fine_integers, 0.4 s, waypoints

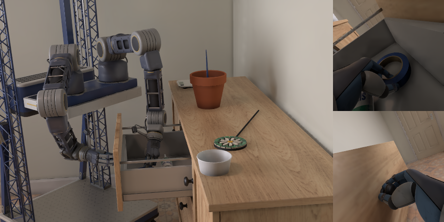R 523 -179 663, 70 70 -14, 71 -70 9, 8, tips 13 28 103, 18 49 103, 3 49 104, -10 47 102. L 608 -92 604, -17 -25 -95, -77 63 -3, 5, tips 13 -26 104, 14 -48 105, 6 -38 52, -9 -36 47. Camera 1846 -1335 1369, -64 71 -29, 75 66 -4
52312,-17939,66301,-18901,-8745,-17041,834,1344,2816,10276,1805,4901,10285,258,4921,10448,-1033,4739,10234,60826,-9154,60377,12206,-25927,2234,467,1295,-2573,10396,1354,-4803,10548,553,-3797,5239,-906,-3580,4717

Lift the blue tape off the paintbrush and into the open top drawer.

52044,-18665,66023,-18997,-8671,-17030,0,1785,6252,8318,1674,3112,9470,384,3858,9921,-1029,4727,10228,60828,-9192,59969,12211,-25933,2244,0,1546,-4870,9498,1861,-2229,9170,552,-3796,5225,-908,-3583,4709
